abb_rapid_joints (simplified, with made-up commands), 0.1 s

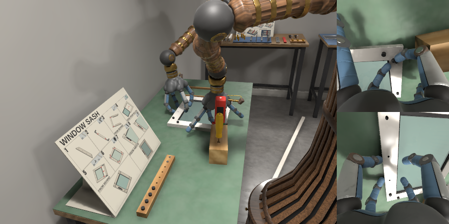R joints 20 78 -114 70 99 -70 -80, 697 -77 30, -23 3 -97, -60 78 17, 80, tips 0 -51 178, 48 0 178, 0 49 179, -50 -1 179. L joints 28 86 -130 115 66 -57 41, 500 85 22, 0 1 -100, -58 81 1, 21, tips 0 20 163, 146 0 158, 0 -20 163, -145 0 158. Torso joints 468. Base. Camera 441 1147 653, 23 -86 -46, -97 -23 -6
T_ROB_R: MoveAbsJ [20.0,78.1,-114.3,69.6,98.6,-70.1,-80.1], v10, fine, tool0;
T_ROB_R: g_MoveTo 80.4;
T_ROB_R: Set_thumb [0.0,-51.2,178.4];
T_ROB_R: Set_index [48.3,0.0,178.3];
T_ROB_R: Set_middle [-0.2,48.8,178.8];
T_ROB_R: Set_ring [-50.2,-0.5,178.6];
T_ROB_L: MoveAbsJ [27.5,86.3,-130.1,114.8,66.4,-56.7,41.4], v10, fine, tool0;
T_ROB_L: g_MoveTo 20.6;
T_ROB_L: Set_thumb [0.0,19.8,162.6];
T_ROB_L: Set_index [146.1,0.2,157.5];
T_ROB_L: Set_middle [0.3,-20.5,163.0];
T_ROB_L: Set_ring [-145.4,-0.1,158.2];
Set_torso [468.3];
Set_base [0.0,0.0,0.0];

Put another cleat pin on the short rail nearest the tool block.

T_ROB_R: g_MoveTo 79.5;
T_ROB_R: Set_thumb [0.0,-50.7,178.3];
T_ROB_R: Set_index [47.6,0.0,178.2];
T_ROB_R: Set_middle [-0.2,48.7,178.9];
T_ROB_R: Set_ring [-48.8,0.1,178.4];
T_ROB_L: MoveAbsJ [28.1,86.3,-130.3,115.1,65.7,-56.2,41.3], v30, fine, tool0;
T_ROB_L: g_MoveTo 11.7;
T_ROB_L: Set_thumb [0.0,15.2,163.2];
T_ROB_L: Set_index [146.1,0.2,157.7];
T_ROB_L: Set_middle [0.3,-15.3,163.0];
T_ROB_L: Set_ring [-145.2,-0.1,158.4];
Set_base [0.0,0.1,0.0];
